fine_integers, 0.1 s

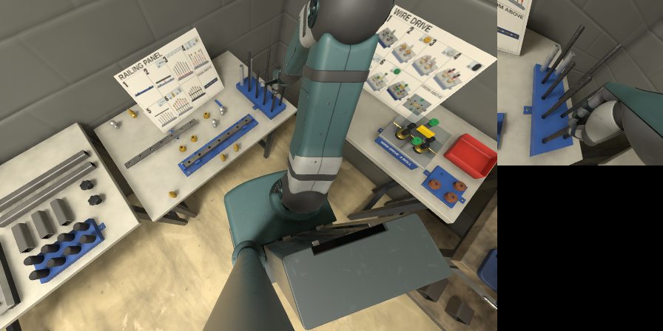R 547 -130 168, 0 0 -100, 96 -29 0, 0, tips 15 38 124, 24 48 125, 6 58 125. Base. Camera -6 157 814, 35 -10 -93, -28 -96 0
54681,-13035,16752,-25193,-18725,22,8,1531,3803,12384,2390,4821,12483,648,5801,12516,0,0,0

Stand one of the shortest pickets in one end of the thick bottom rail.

54685,-13029,17606,-25183,-18733,3,0,1595,4716,12071,2289,4585,12360,610,5098,12211,-10,0,-3
